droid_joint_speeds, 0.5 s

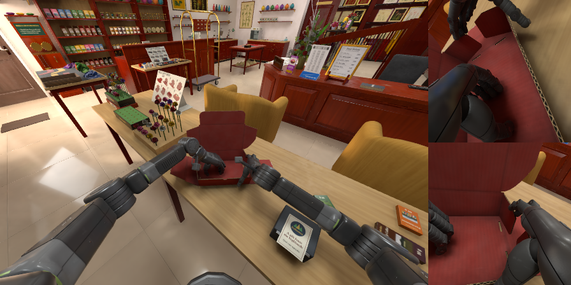R joints 40 34 -54 107 12 -69 89, 536 -117 855, 26 37 -89, 92 -39 10, 96, tips 7 -27 115, 22 132 106, 4 130 108, -12 131 105, -31 125 83. L joints 60 17 -61 64 79 -62 -44, 551 17 817, 1 0 -100, -23 97 0, 50, tips 14 -15 124, 21 -81 125, 4 -80 125, -12 -81 122, -27 -83 109. Torso joints 298. Base. Head 2 38. Camera 91 1 1400, 77 2 -64, 3 -100 0

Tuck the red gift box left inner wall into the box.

[0.07, -0.19, -0.08, -0.07, -0.21, -0.35, 0.18, 0.00, 0.000, 0.000, 0.000, -0.003, -0.002, 0.002, 0.002, 0.002, -0.002, 0.000, 0.000, 0.000, 0.000, 0.000, 0.000, 0.00, 0.00, 0.00, 0.01, 0.00, 0.00, 0.01, 0.47, 0.000, 0.000, 0.000, 0.000, 0.000, 0.000, 0.000, 0.000, 0.000, 0.000, 0.000, 0.000, 0.000, 0.000, 0.000, 0.000, 0.000, 0.000, 0.000, 0.00, 0.00]
